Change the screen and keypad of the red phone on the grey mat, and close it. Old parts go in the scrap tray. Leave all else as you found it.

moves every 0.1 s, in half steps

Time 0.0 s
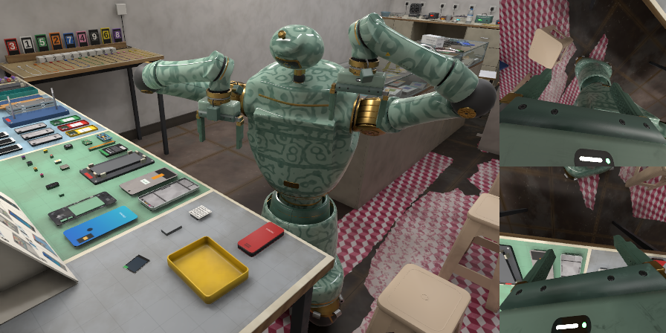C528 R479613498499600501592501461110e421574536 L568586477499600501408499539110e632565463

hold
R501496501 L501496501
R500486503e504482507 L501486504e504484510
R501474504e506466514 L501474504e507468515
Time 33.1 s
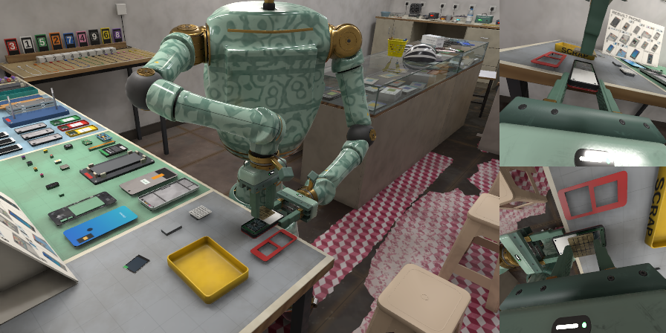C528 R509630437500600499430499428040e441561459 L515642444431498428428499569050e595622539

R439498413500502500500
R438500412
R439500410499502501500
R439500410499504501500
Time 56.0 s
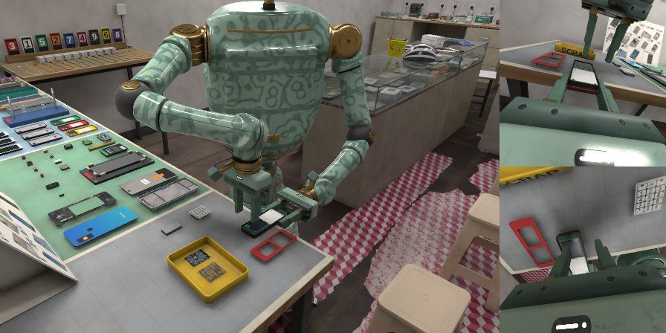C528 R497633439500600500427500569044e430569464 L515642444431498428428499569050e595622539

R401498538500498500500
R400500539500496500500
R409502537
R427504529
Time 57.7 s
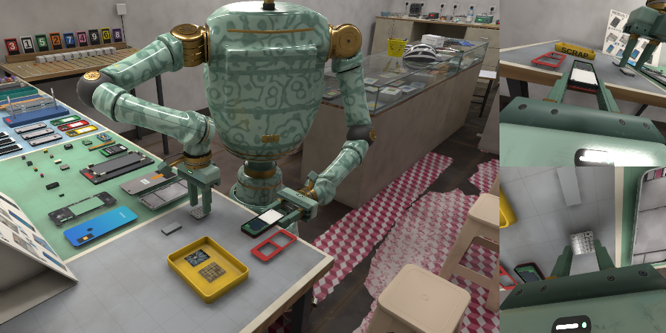C528 R470636450500600500426500567040e405567478 L515642444431498428428499569050e595622539

R500510500500502500500
R499512501
R499510501500502500500
R499506501
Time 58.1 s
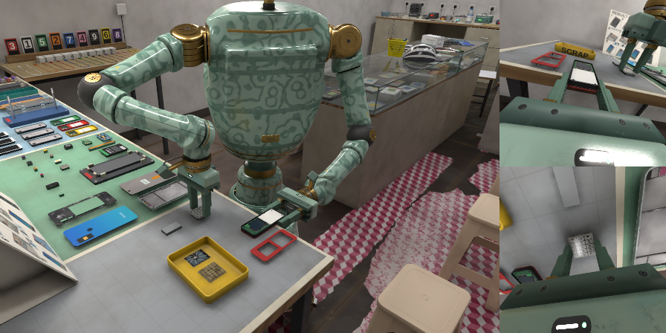C528 R470638450500600500427499568040e405568478 L515642444431498428428499569050e595622539

R500502500500502500500
hold
hold
hold
R500504500500500500496
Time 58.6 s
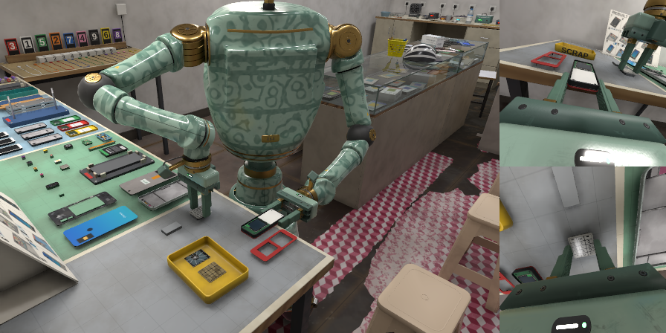C528 R470639450500600501427500569040e405568478 L515642444431498428428499569050e595622539

hold
hold
hold
R499492501
R503482500
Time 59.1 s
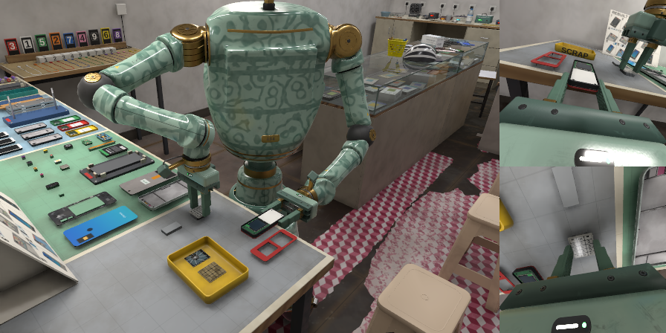C528 R470637450500600501427499569038e405568478 L515642444431498428428499569050e595622539

R520472497
R541470495
R569480492
R593494487
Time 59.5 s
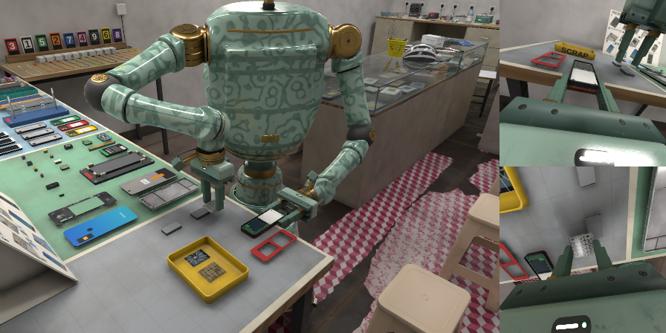C528 R481633448500600501427499569038e411567473 L515642444431498428428499569050e595622539

R603500486
R604498485
R602498487
R596500487
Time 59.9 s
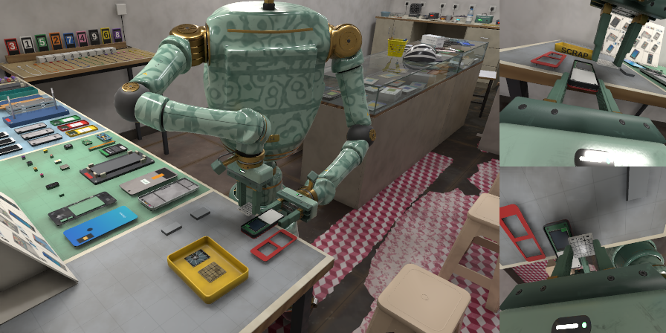C528 R504633445499600501427499569038e432570463 L515642444431498428428499569050e595622539

R576506491
R554512494
R528516497
R508516500
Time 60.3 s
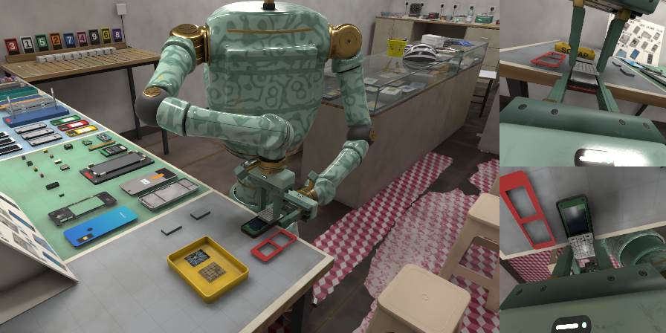C528 R514635444499600501427499569038e445572461 L515642444431498428428499569050e595622539

R500510500
R497504500
R500502500
hold
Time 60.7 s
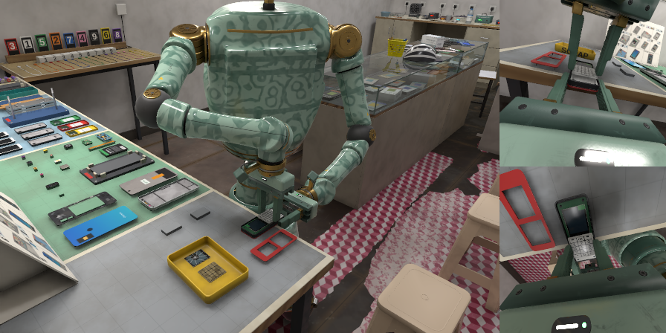C528 R514637444500600500427500569038e445573462 L515642444431498428428499569050e595622539

hold
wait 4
R500502503
R503504506
hold
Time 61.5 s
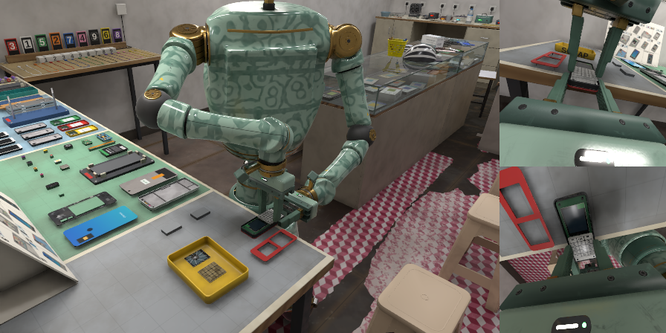C528 R514637444500600500427500569038e445573462 L515642444431498428428499569050e595622539

R503502503
R503502503
hold
hold
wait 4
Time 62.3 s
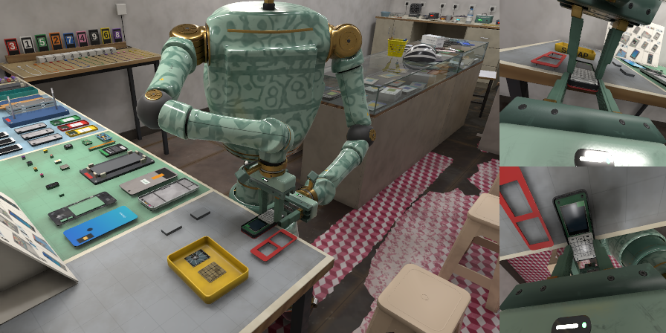C528 R515638444500600500427500569038e445574462 L515642444431498428428499569050e595622539

R500500500500500500507
hold
hold
hold
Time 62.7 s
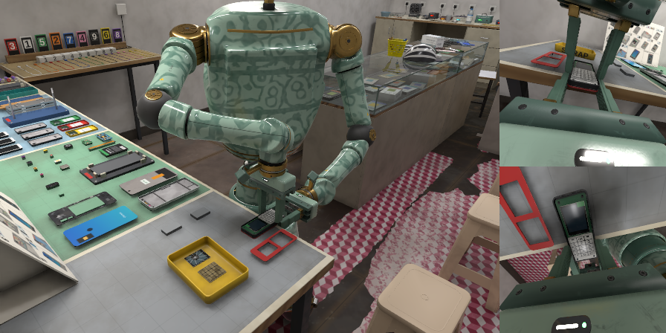C528 R515638444500600500427500569045e445574462 L515642444431498428428499569050e595622539

R500494500
R500484500
R501478484
R504482456
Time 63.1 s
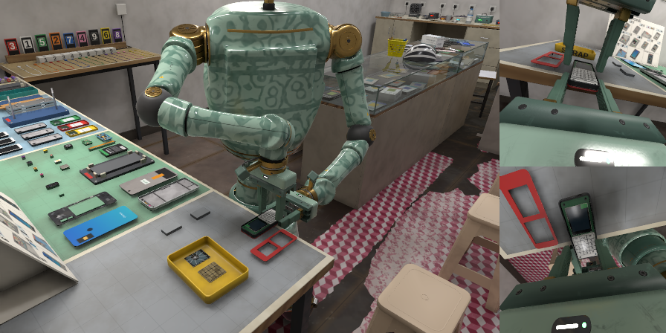C528 R515635442500600500427500569045e446572461 L515642444431498428428499569050e595622539

R506490431500500500513
R506498414
R506500416
R505498432
